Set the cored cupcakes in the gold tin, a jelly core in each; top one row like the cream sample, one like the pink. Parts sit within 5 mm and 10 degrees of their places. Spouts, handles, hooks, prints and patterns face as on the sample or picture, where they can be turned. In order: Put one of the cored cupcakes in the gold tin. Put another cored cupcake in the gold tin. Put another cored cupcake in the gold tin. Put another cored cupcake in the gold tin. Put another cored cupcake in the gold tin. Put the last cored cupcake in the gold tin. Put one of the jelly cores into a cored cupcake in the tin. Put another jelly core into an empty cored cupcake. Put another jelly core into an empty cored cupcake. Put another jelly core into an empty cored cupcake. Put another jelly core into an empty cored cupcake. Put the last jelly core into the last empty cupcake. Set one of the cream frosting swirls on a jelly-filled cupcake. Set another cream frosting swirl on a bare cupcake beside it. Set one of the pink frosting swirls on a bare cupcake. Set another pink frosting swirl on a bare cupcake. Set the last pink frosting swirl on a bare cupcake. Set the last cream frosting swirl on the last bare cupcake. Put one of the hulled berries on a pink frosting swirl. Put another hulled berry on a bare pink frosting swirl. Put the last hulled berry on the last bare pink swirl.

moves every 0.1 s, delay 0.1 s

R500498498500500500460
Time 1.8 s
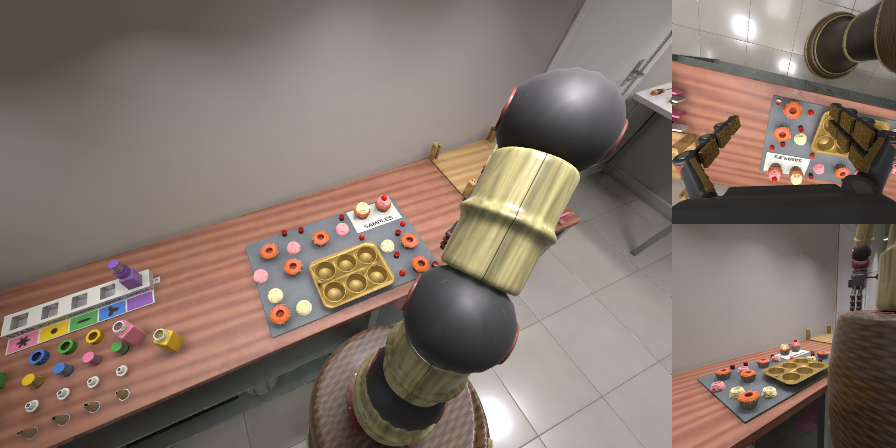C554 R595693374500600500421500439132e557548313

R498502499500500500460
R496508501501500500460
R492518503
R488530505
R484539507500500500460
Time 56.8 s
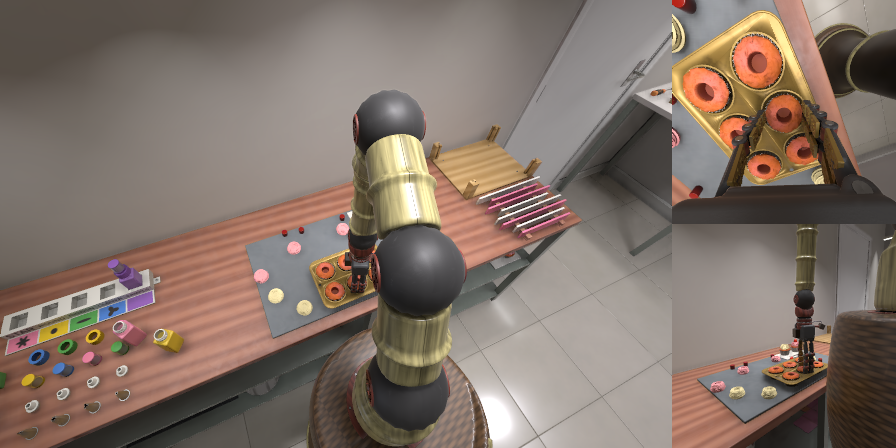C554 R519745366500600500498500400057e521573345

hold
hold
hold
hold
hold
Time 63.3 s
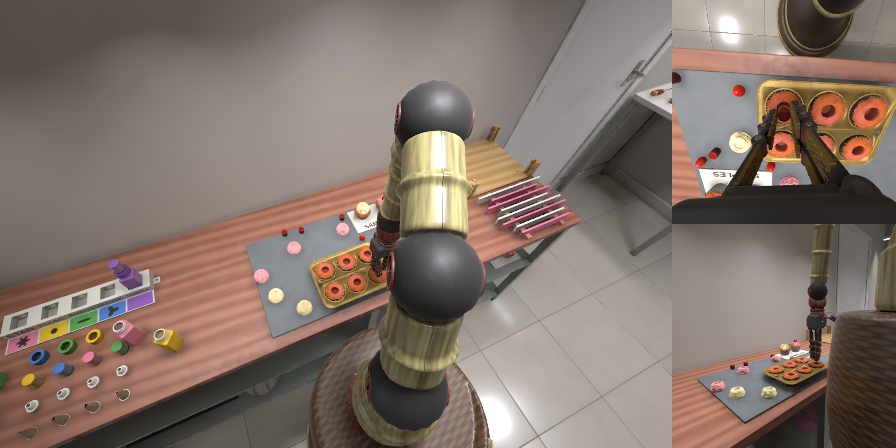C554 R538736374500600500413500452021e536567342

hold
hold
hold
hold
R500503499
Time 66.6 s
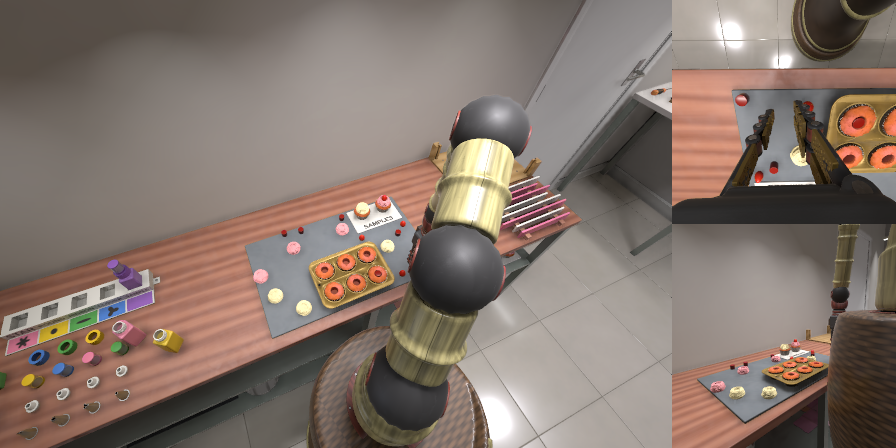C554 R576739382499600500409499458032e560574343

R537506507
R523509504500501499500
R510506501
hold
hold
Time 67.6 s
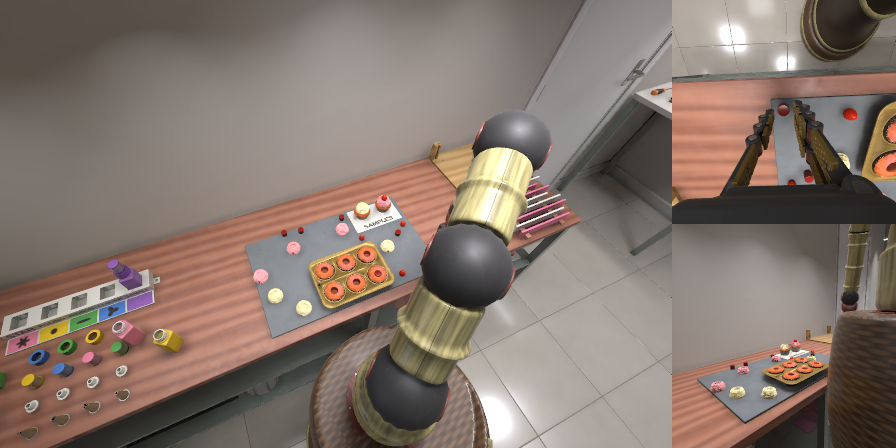C554 R593742386500600499408499461032e570580344

R500511499
R500510498
R500507498
R500504499
hold
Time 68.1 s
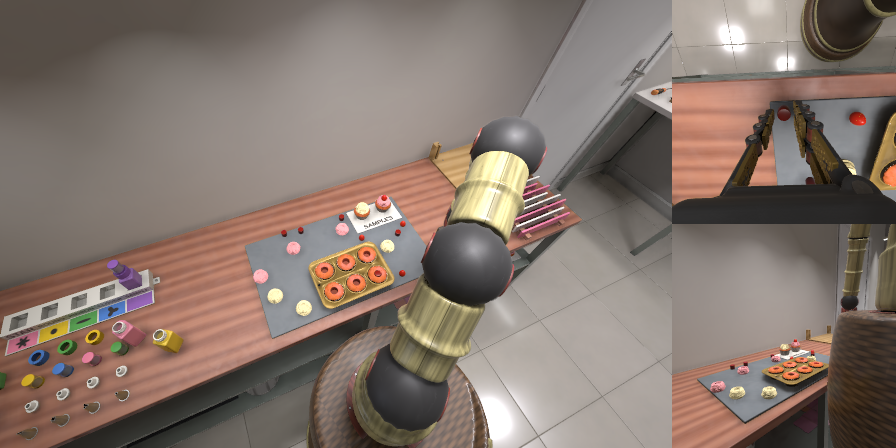C554 R593748386500600499408499461032e571585346

hold
R499498498500500500489
hold
hold
hold
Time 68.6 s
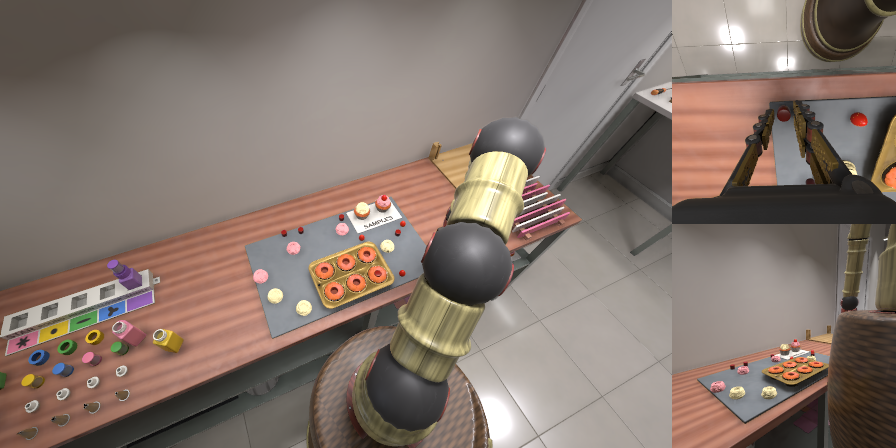C554 R592748386500600499408499461031e571585346

hold
hold
hold
hold
R498492499
R495485498
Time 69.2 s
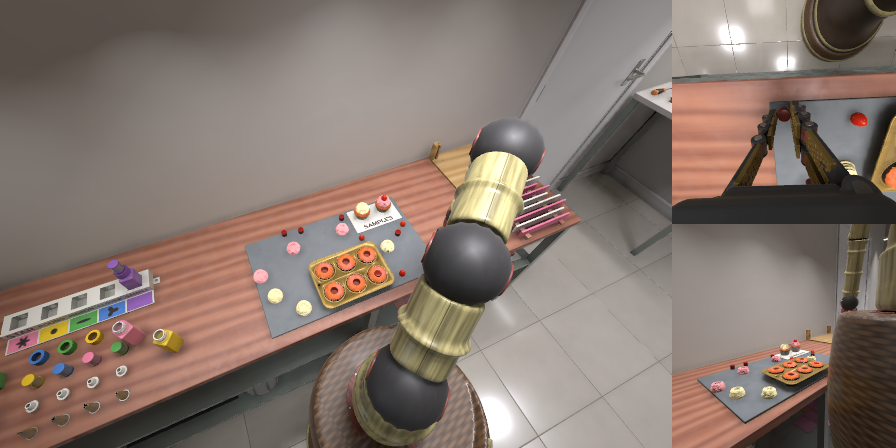C554 R592748386500600499408499461021e571585346

R485474495
R474468491
R463471488
R455480486500500500500
R451490485
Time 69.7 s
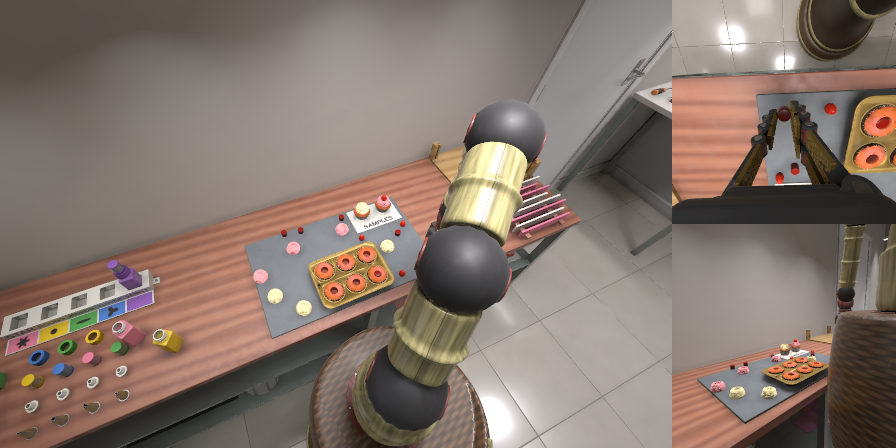C554 R582737383500600500408500461021e562573341

R450496486
R450499485
R450498485
R450498484
R449499484
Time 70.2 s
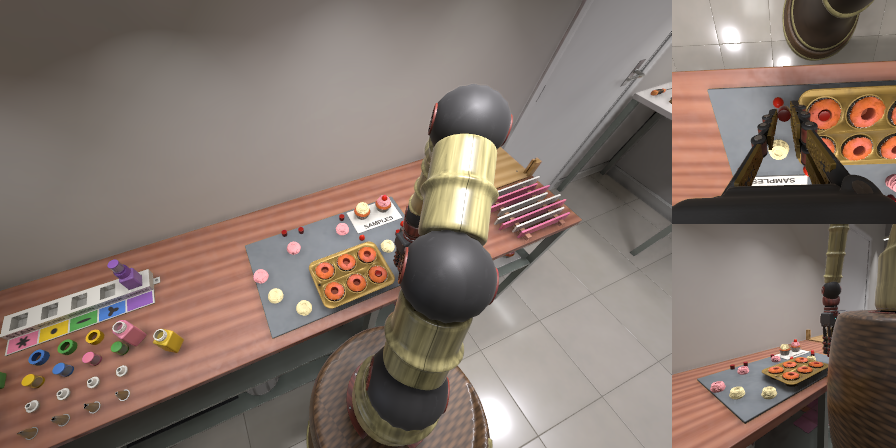C554 R556734376501600500408501461021e546567340

R449499485
R450499485
R452498486
R456499487
R467502489
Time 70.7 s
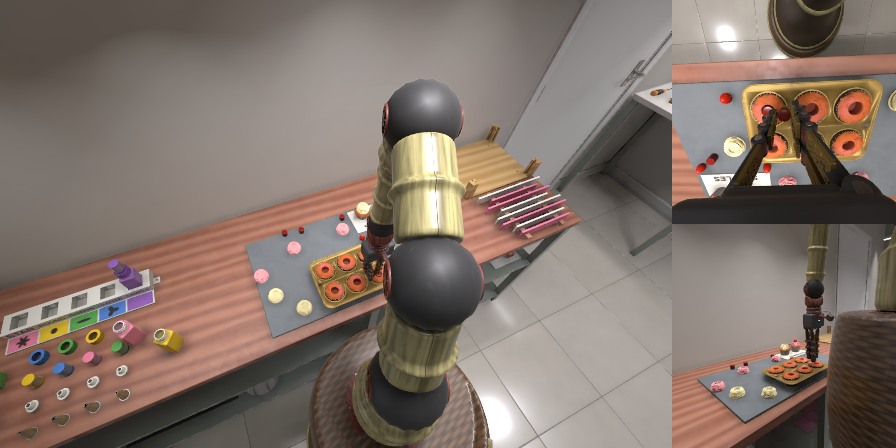C554 R529734369501600500408501461021e529565339

R479504493
R490502497
hold
hold
hold
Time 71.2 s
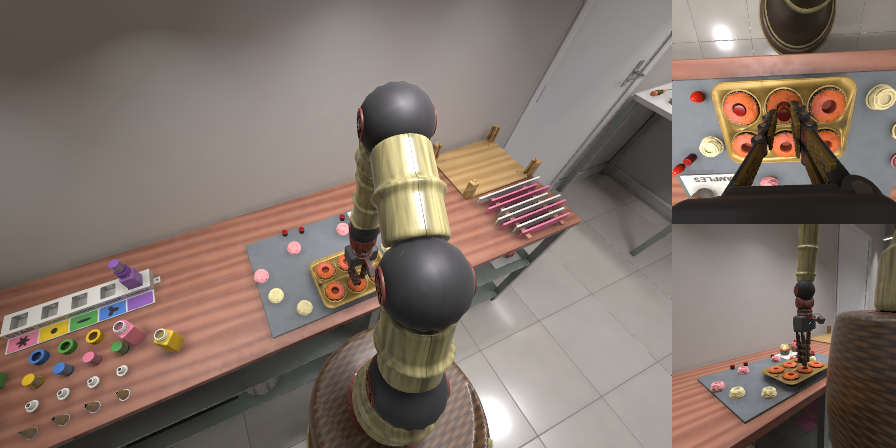C554 R519736366500600500408500461021e522566339

hold
R500504498
R500509498
R500511498
R500509499
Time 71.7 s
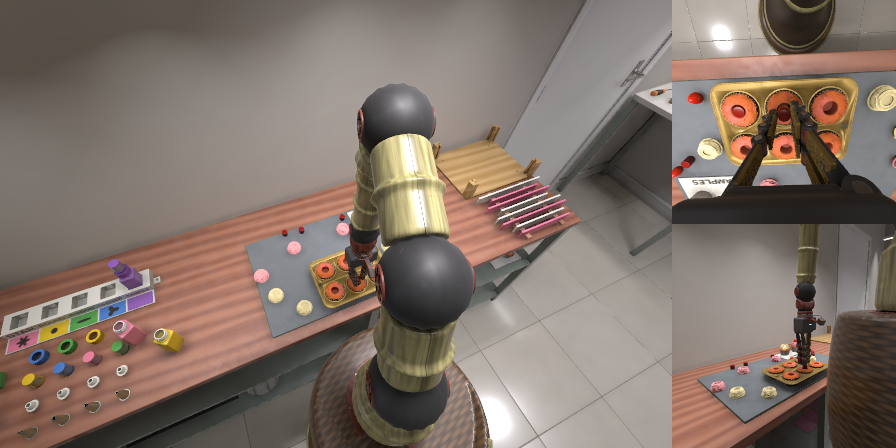C554 R519738366500600499408500461021e522568340

R500506499
R500503499501500500511
R500501498
hold
hold
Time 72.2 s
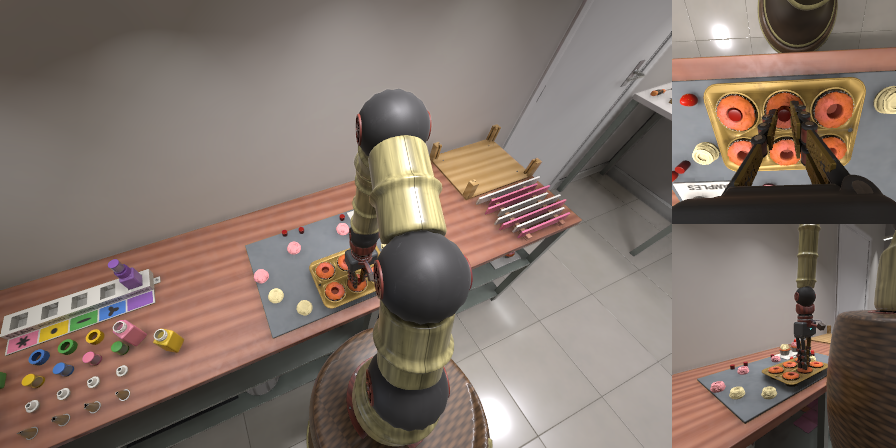C554 R519742366500600500408500461021e522571342

hold
hold
hold
hold
R501493501
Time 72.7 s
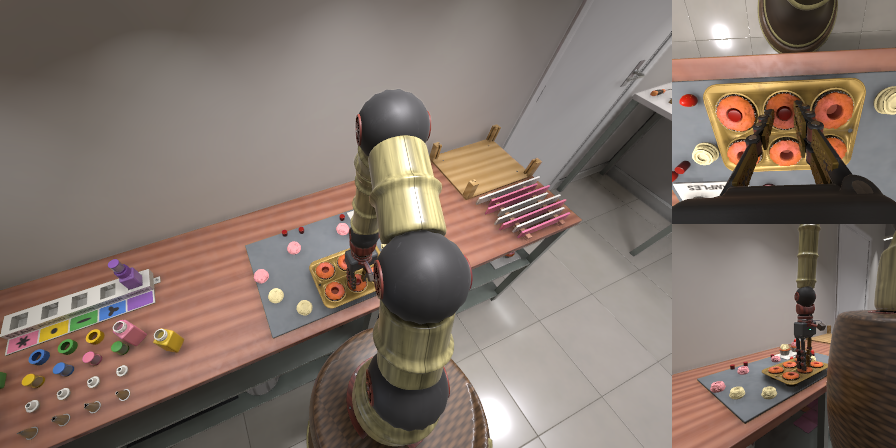C554 R519742366500600500408500461032e522571342

R503489504
R511490513
R520495523
R528497535
R532499541
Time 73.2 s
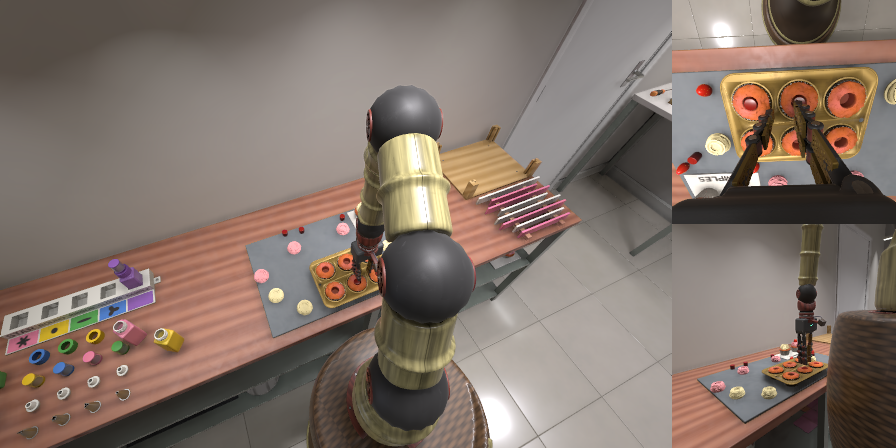C554 R525739374500600500408500461032e526569343

R534499544
R534498543
R534497542
R533498541
R533498542
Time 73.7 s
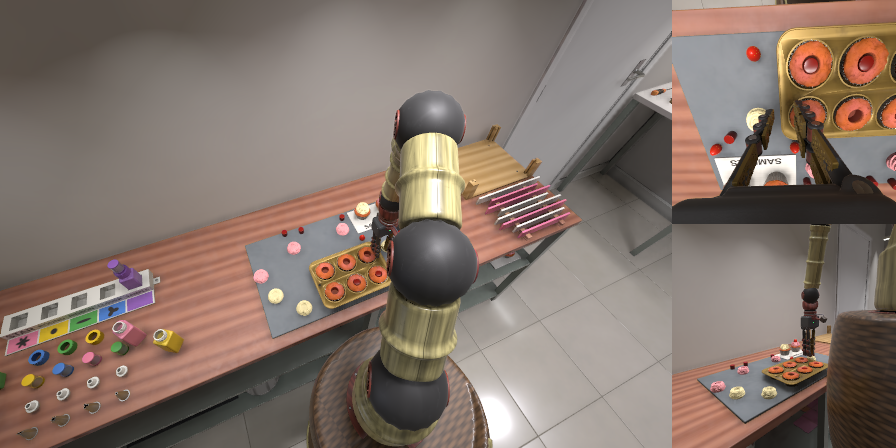C554 R543739397499600500408499461032e537575349

R533498543
R533499541
R530502538
R522506528
R514508517
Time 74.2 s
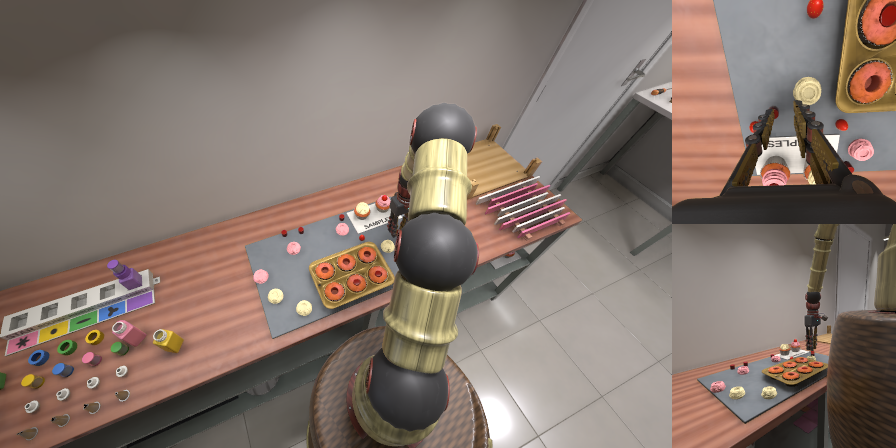C554 R560740419499600499408499461032e547585356

R506505506
R501500500
hold
hold
hold
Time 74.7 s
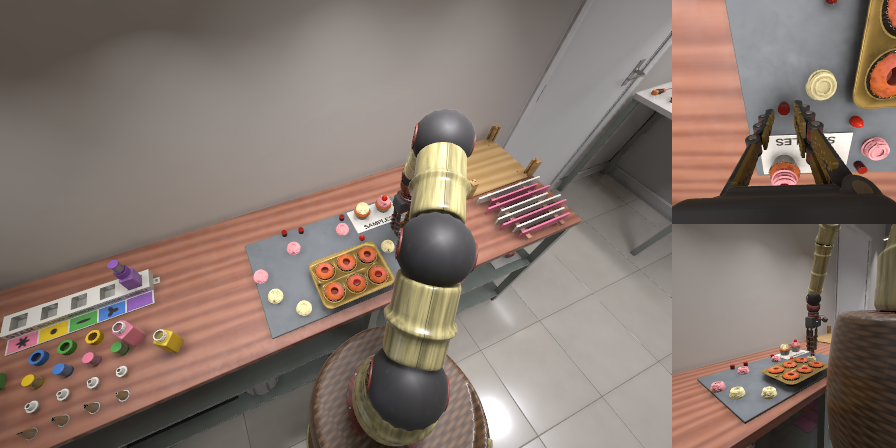C554 R563742422500600500408500461032e549590359

hold
R500504499
R500509499
R500511498
R500510499
R499507499
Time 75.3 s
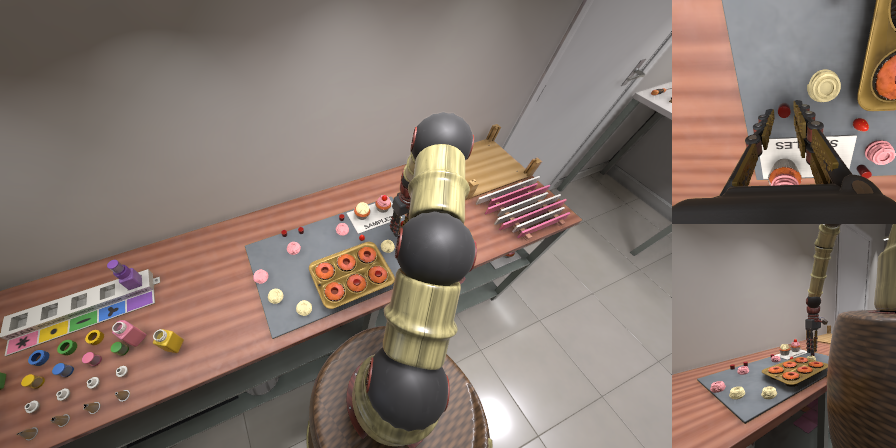C554 R563746422500600500408500461032e549593360

R499503499
hold
hold
R500498498500500500488
hold
hold
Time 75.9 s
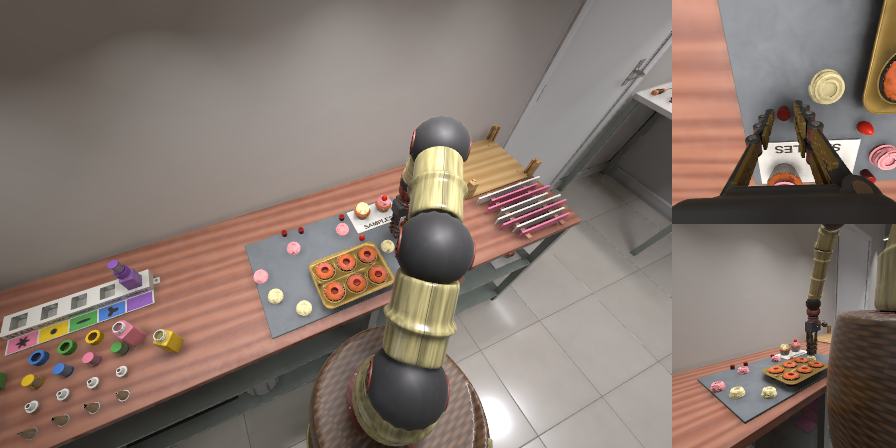C554 R563748422500600500408500461032e549595361

hold
hold
hold
hold
hold
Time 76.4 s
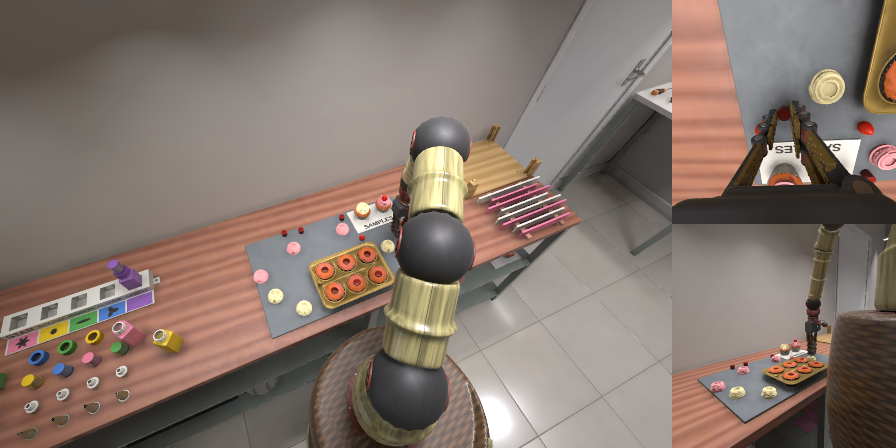C554 R563748422500600500408500461020e549595361

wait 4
R498492497
R495484495
R488473489
R479467481
R470471473
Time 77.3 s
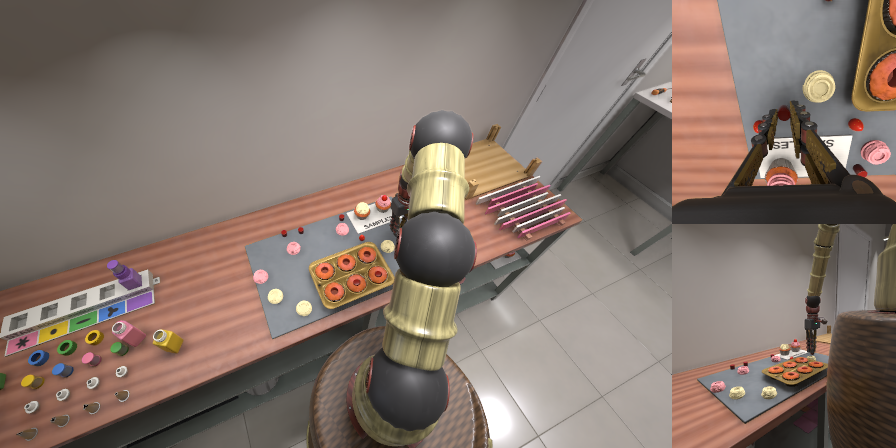C554 R560743420500600500408500461020e547589358

R464480468
R461490465
R461495466
R462499466
R465499469
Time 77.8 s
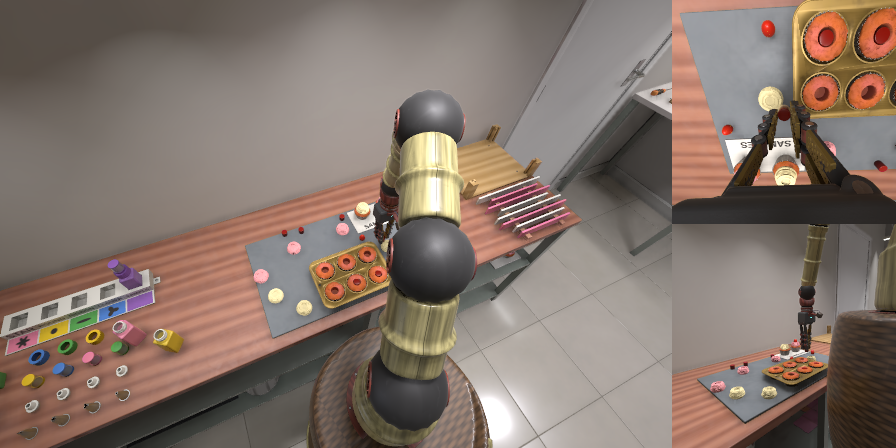C554 R542734405500600501408501461020e536575350

R474501476
R484503485
R493503493
R498500497
hold
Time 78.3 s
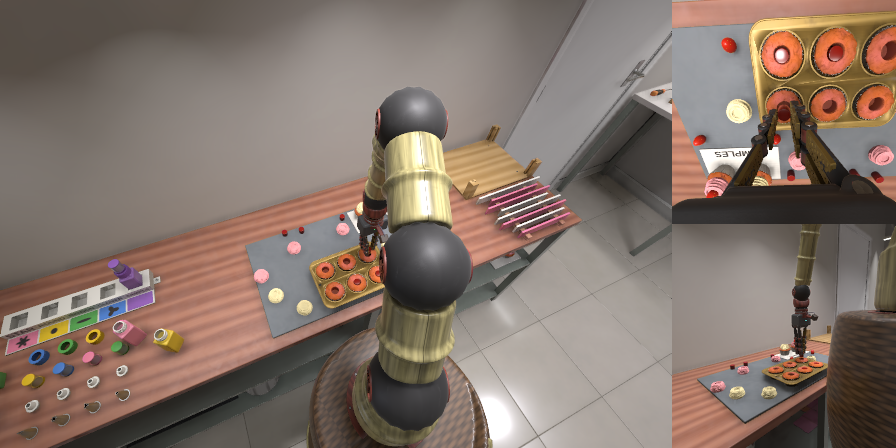C554 R530736395500600500408500461020e530573348

hold
R500503499
R500508499
R500510499
R500509499
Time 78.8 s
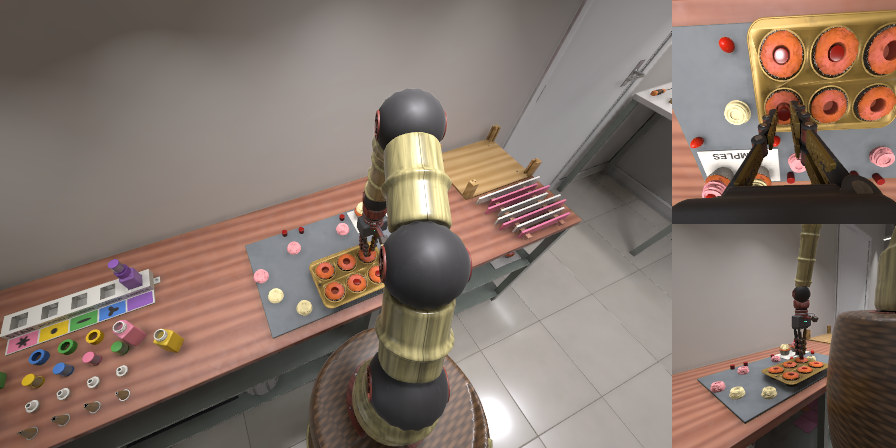C554 R530738394500600500408500461020e529574349

R500506498
R500503498500500500512
hold
hold
hold
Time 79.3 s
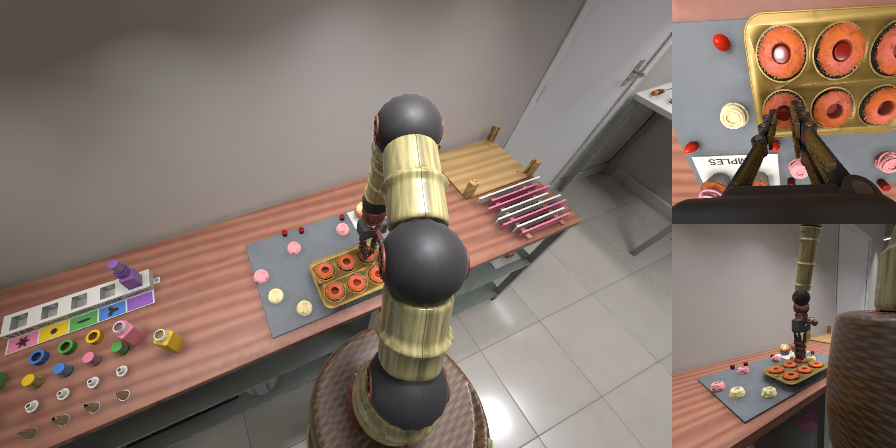C554 R530741394500600500408500461020e529577350

hold
hold
hold
hold
hold
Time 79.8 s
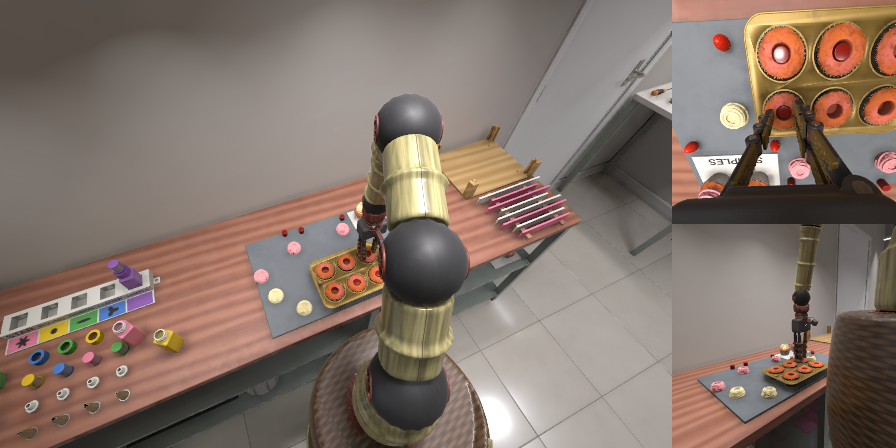C554 R530741394500600500408500461032e529577350

hold
R499494500
R498490503
R494490512
R488494522
R483497534
R479498541
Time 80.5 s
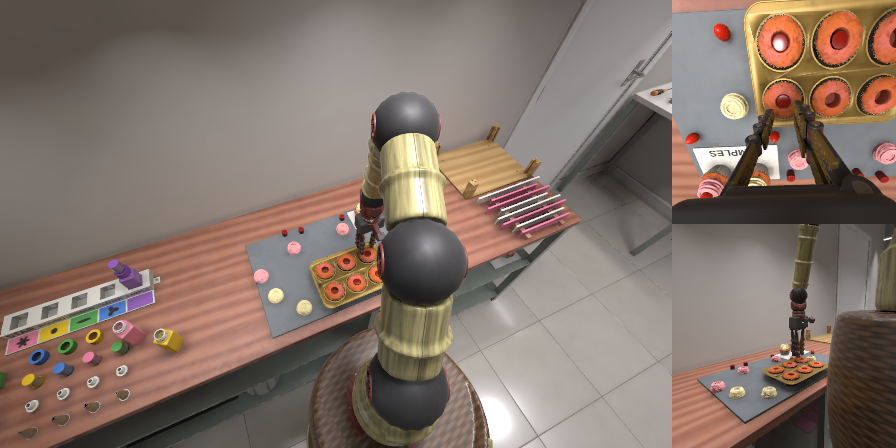C554 R527738400500600500408500461032e527577351

R478498545
R478498544
R478498544
R478498543
R479499541
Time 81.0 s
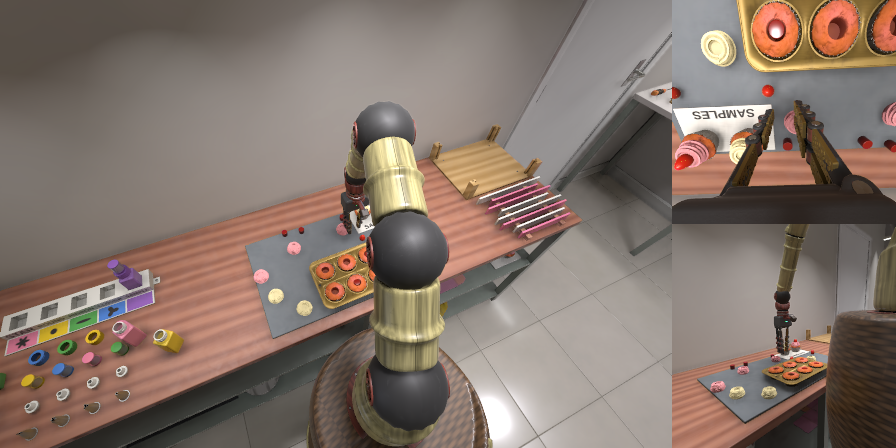C554 R516738423500600499408500461032e521587359

R481501538
R486505528
R492508517
R496505506
hold
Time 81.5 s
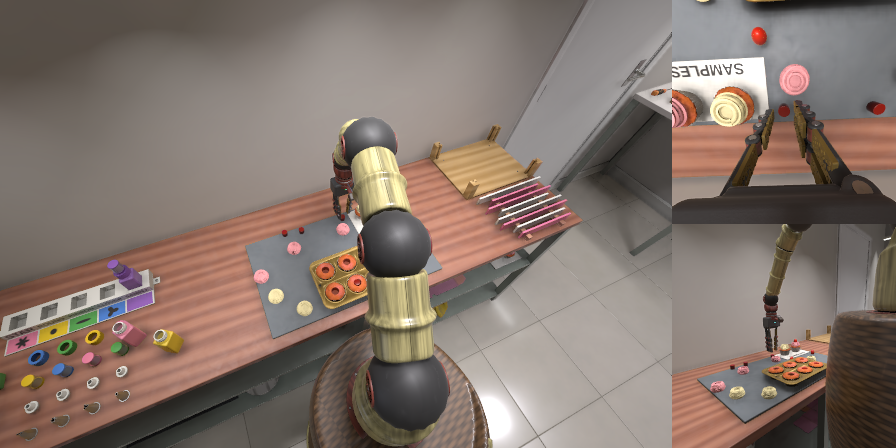C554 R507741441500600499408500461032e517599365

hold
hold
R500505499
R500510500
R500512499
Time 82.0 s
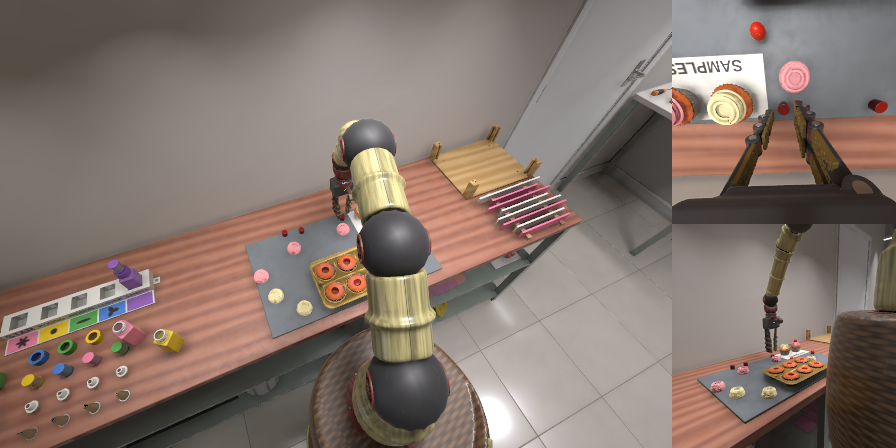C554 R507742442500600500408500461032e516600366

R500509499
R500506497
R500503498
hold
hold
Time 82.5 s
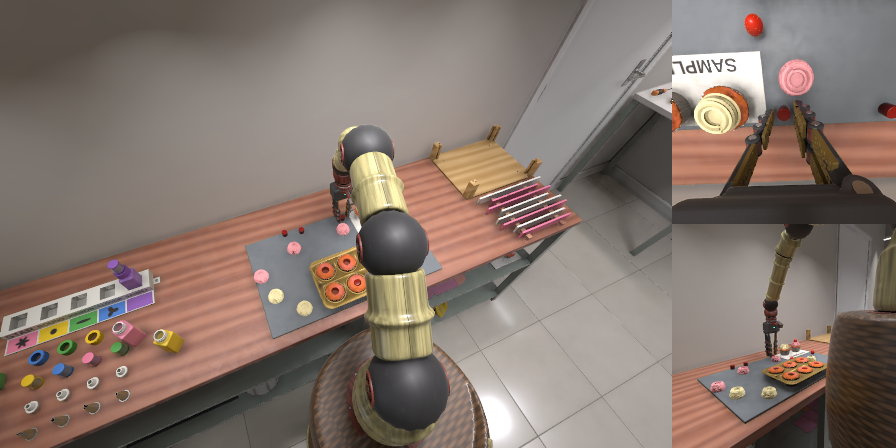C554 R507748442500600500408500461032e516604367

R500498499501500500488
hold
hold
hold
hold
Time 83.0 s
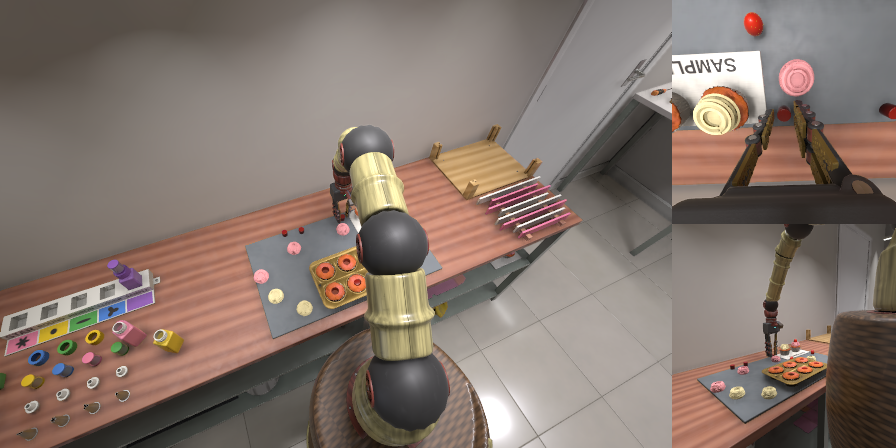C554 R507748442500600500408500461032e516604367

hold
hold
hold
hold
hold
R500491498
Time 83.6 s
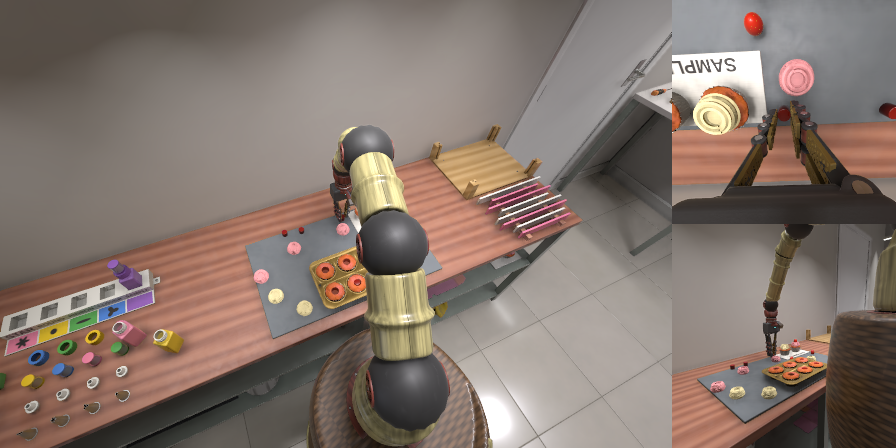C554 R507748442500600500408500461020e516604367

R500482496
R500471488
R501467476
R502472462
R503483450
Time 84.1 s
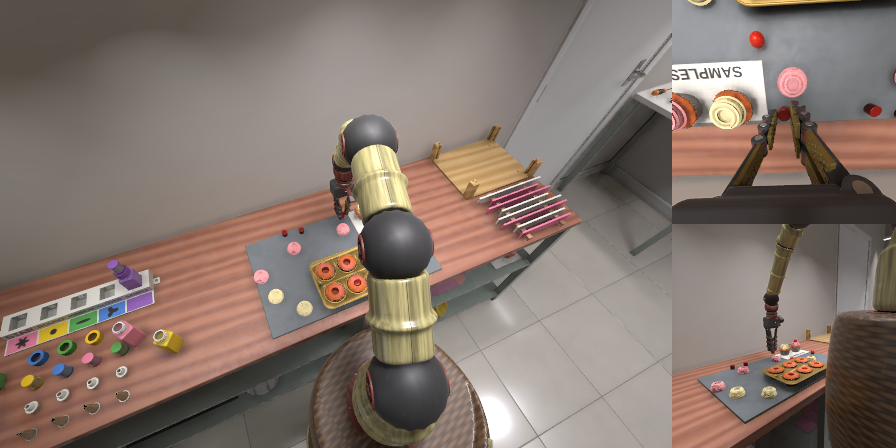C554 R507738437500600501408500461020e517594362

R503492444
R503496444
R503499443
R504499444
R504499445
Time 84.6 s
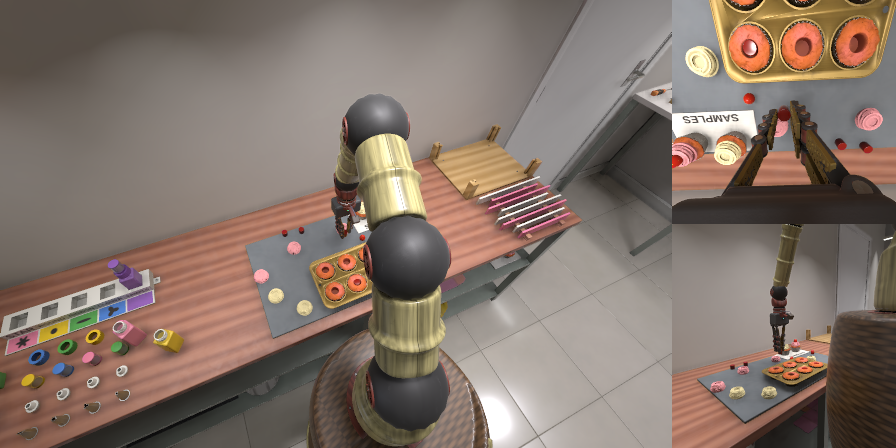C554 R509734409500600501408500461020e517577351

R503499449
R502501461
R501503475
R500503488
hold
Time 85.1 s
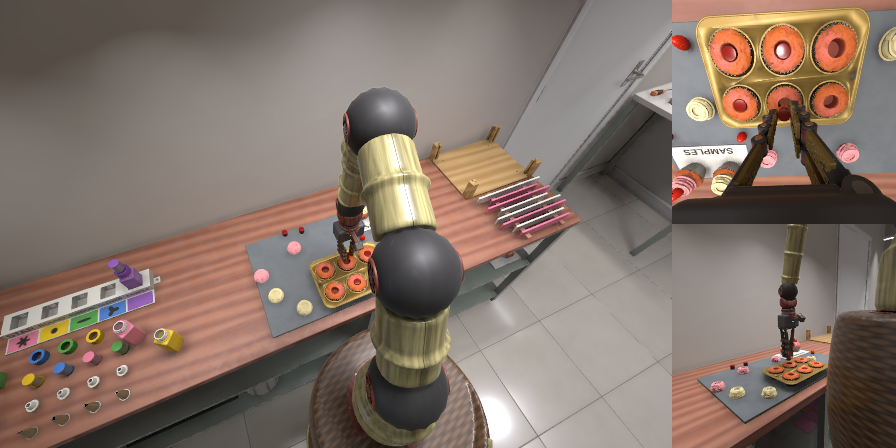C554 R510735388500600501408500461020e517571344

hold
hold
hold
R500502498
R500508499
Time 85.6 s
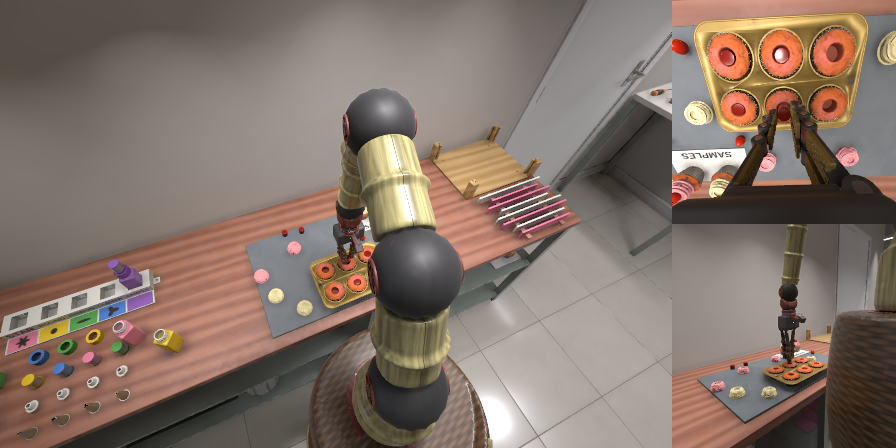C554 R510736386500600500408500461020e517571344

R500510499
R500509499
R500505499
R500502498500500500512
R500500498
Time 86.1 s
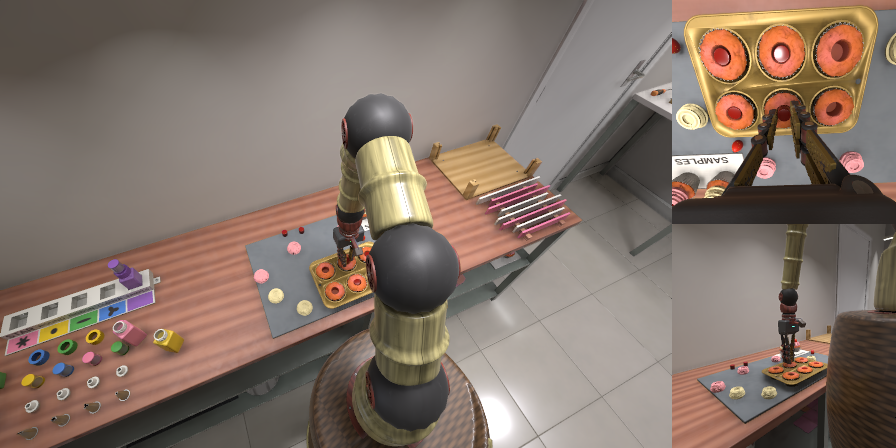C554 R510741386500600500408500461020e516575346

hold
hold
hold
hold
hold
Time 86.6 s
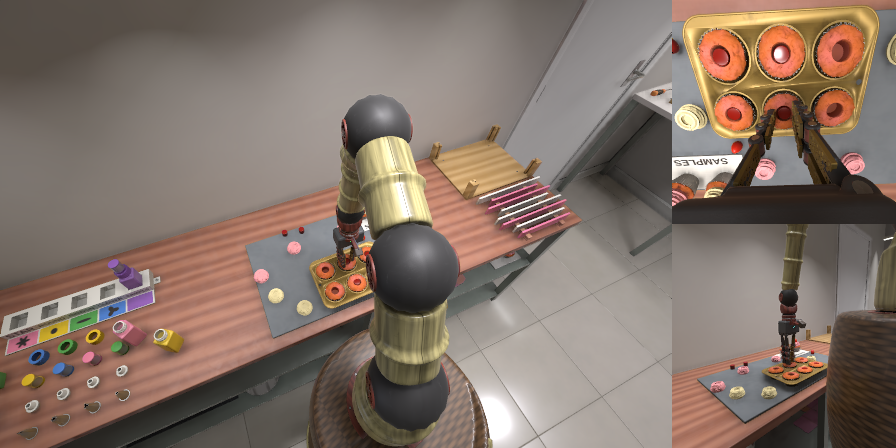C554 R510741386500600500408500461030e516575347

hold
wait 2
R499492500
R496487503
R486487511
R476491519
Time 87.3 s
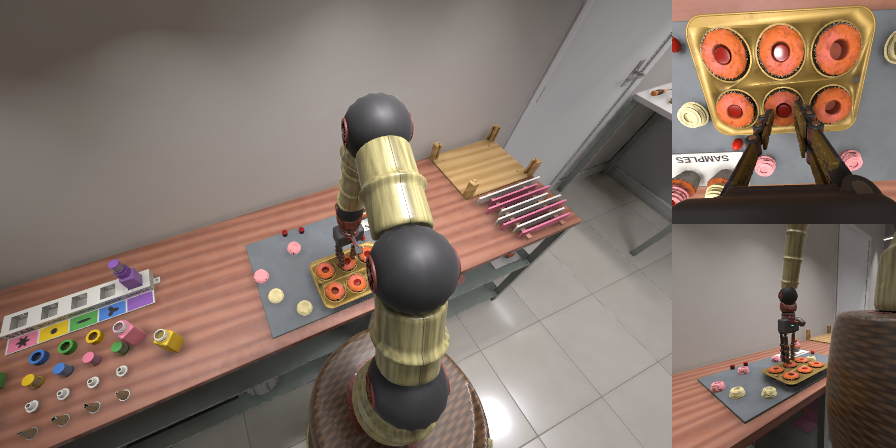C554 R509739387500600500408500461032e516574345

R466495528
R460498534
R458498536
R459498535
R460497534
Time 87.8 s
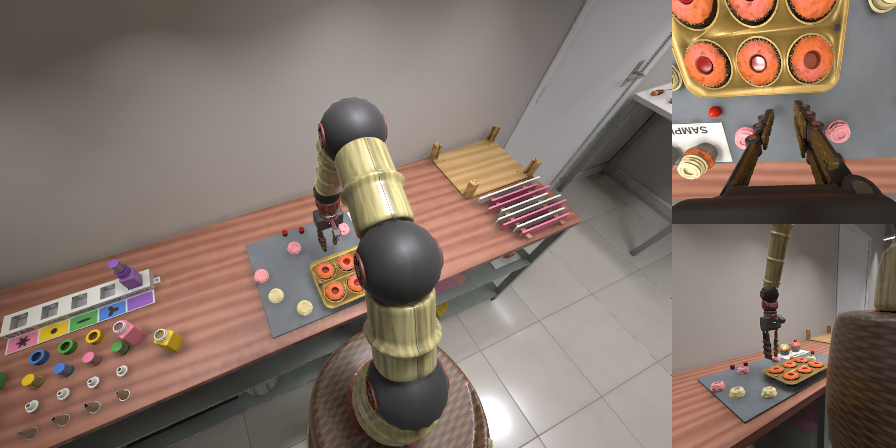C554 R492737403501600500408500461032e506579349

R460498534
R460501534
R463505531
R472509523
R483511514
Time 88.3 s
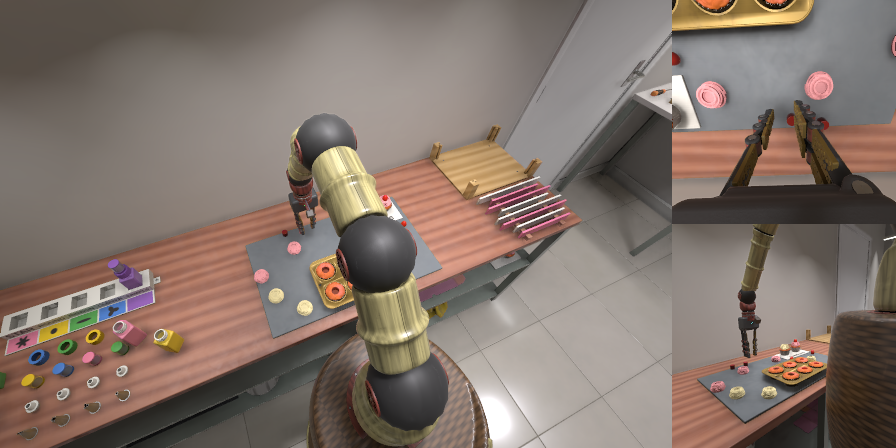C554 R471738421501600499408500461032e495591355

R493507505
hold
R501498498
hold
hold
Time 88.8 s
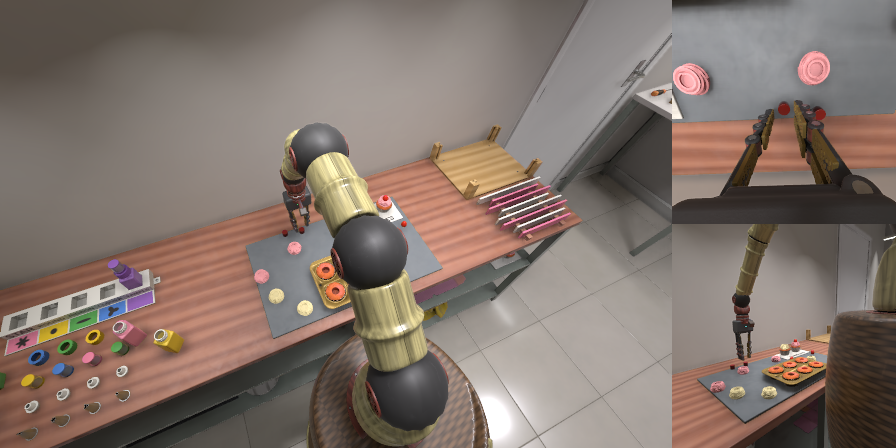C554 R466742425500600500408500461032e493596357

hold
hold
R500499499
hold
hold
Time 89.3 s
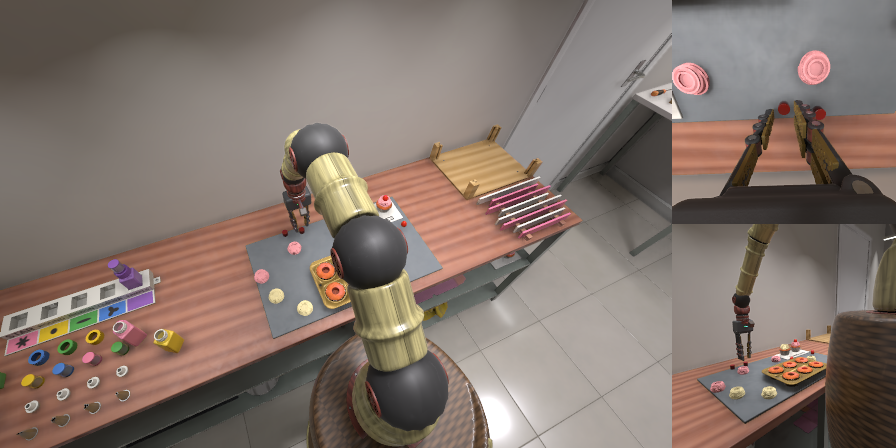C554 R466742425500600500408500461032e493596357

hold
R500503498
R500508498
R500511498
R500509499
R500506499
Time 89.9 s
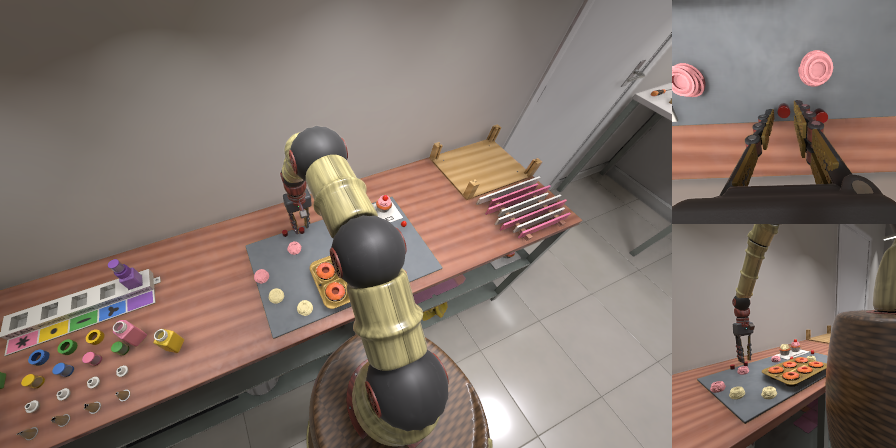C554 R466745425500600500408500461032e492599358

R500503499
R500500499
hold
R500498499500500500488
hold
hold
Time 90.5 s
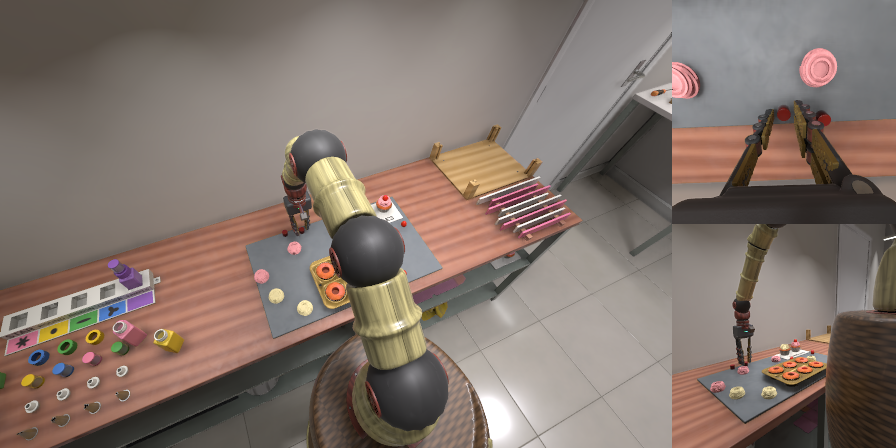C554 R466748425500600500408500461032e492601359

hold
hold
hold
hold
hold
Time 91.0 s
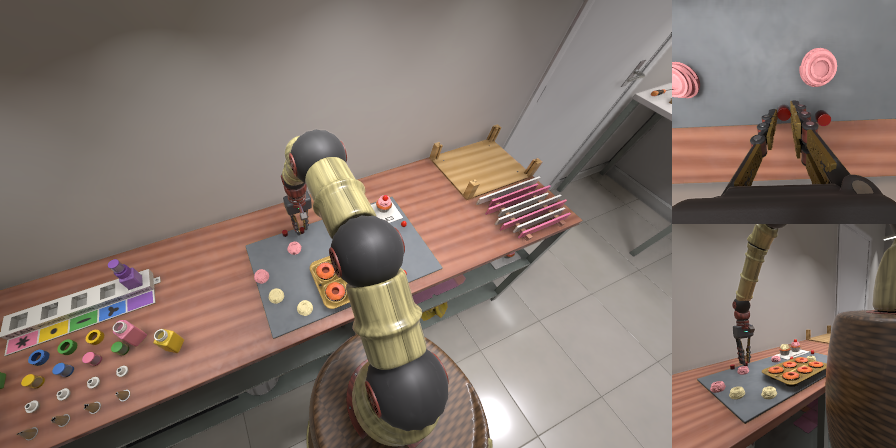C554 R466748425500600500408500461021e492601359

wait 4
R501497498
hold
hold
R500498498
hold
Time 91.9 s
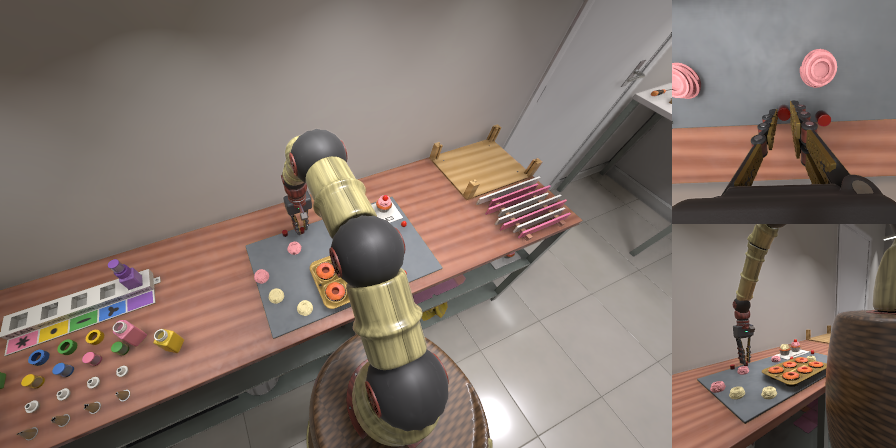C554 R466748425500600500408500461021e492601359

R500497498
R501492497
R502485495
R507475486
R513469474
R518473463
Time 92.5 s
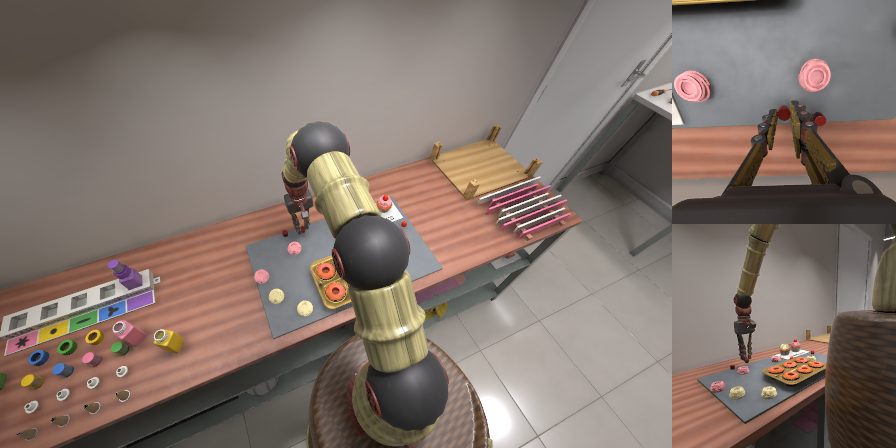C554 R468741421500600500408500461021e494595356

R522483456
R524492454
R524497454
R524499454
R524499454
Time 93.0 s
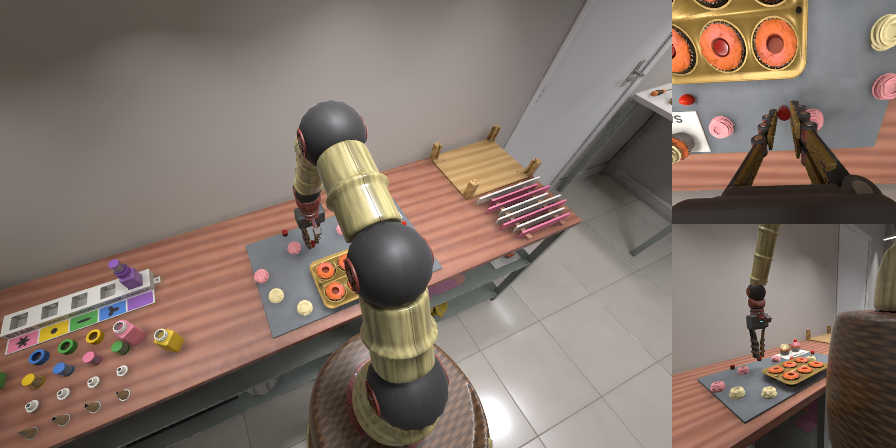C554 R480735398500600501408500461021e499578346

R523498455
R521499458
R516498469
R510499480
R504499491
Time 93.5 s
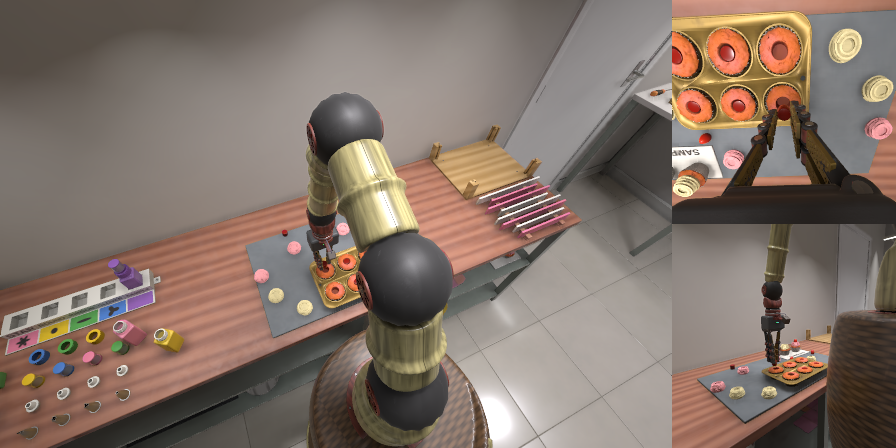C554 R490735379500600501408500461021e504570339

hold
hold
hold
hold
R501504499
